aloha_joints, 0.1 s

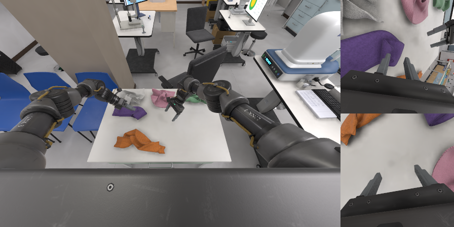R joints 69 -6 -115 29 -54 40 13, 553 1 850, -28 45 -85, 85 53 0, 88. L joints 65 32 -95 43 -54 40 79, 588 273 873, -3 -67 -74, -42 -66 62, 37. Torso joints 872. Base. Camera 120 0 1554, 53 0 -85, 0 -100 0
[1.136, 0.552, -1.650, 0.751, -0.947, 0.697, 1.378, 0.34, 1.205, -0.112, -2.013, 0.500, -0.936, 0.694, 0.225, 0.80, 0.872, 0.000, 0.000, 0.000]

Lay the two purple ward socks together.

[1.147, 0.610, -1.576, 0.974, -0.949, 0.432, 1.429, 0.41, 1.205, -0.111, -2.013, 0.500, -0.936, 0.694, 0.225, 0.80, 0.872, 0.000, 0.000, 0.000]
